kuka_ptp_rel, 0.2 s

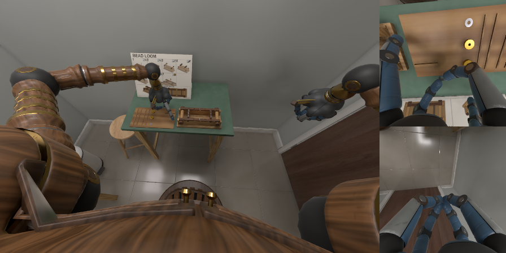R joints 89 80 -83 128 69 -94 76, 557 -509 218, 27 -15 -95, 72 -62 31, 5, tips 0 -13 178, 11 0 179, 0 12 178, -12 0 178. L joints 52 86 -106 106 81 -75 10, 658 265 49, 2 0 -100, -70 72 -2, 11, tips 0 15 163, 124 0 172, 0 -16 163, -122 0 174. Torso joints 303. Base. Camera 105 8 733, 52 6 -85, 12 -99 0

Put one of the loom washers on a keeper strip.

R: PTP_REL {A1 -0.01, A2 -0.08, A3 -0.14, A4 -0.02, A5 -0.14, A6 0.05, A7 0.00}
R: GRIP(0.0)
L: PTP_REL {A1 1.18, A2 3.48, A3 2.38, A4 7.76, A5 -4.48, A6 1.01, A7 3.34}
L: GRIP(0.0)
SET_torso({t1 1.2})
